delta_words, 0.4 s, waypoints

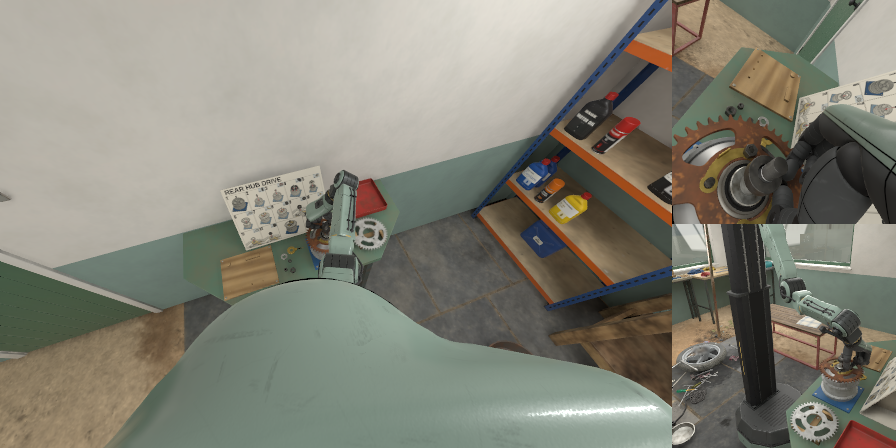R -64 850 525, 8 100 2, -99 9 -14, 1, tips 22 40 129, 24 68 131, 8 52 89, -13 49 79. Base. Head -14 58. Camera 993, 0 84 54, 100 0 0

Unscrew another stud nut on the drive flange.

R left 3 up 1 near 2 ccw 40 close 1t501510496i502492496m500499493r500500494
